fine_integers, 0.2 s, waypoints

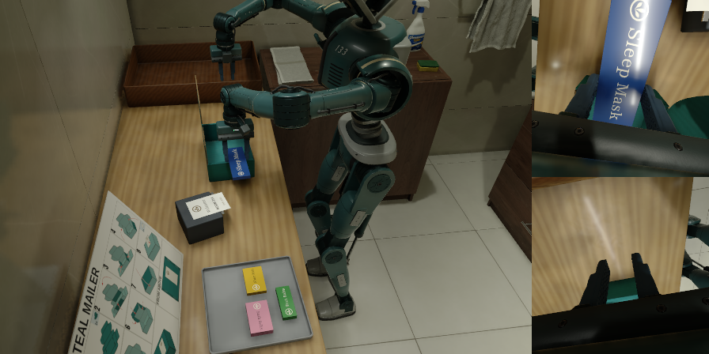R 449 -277 183, 0 0 -100, -100 -7 0, 30. L 447 141 122, -1 15 -99, 100 7 0, 54. Base. Camera 505 1235 986, -10 -75 -66, -99 13 1
44858,-27665,18262,23001,-21374,-52,2975,44699,14123,12158,-20721,-22157,-1559,5400,0,0,0

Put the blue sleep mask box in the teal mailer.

44852,-27666,18259,23004,-21379,-63,2975,45449,7402,11858,-20764,-22176,-1537,5187,-13,10,-1
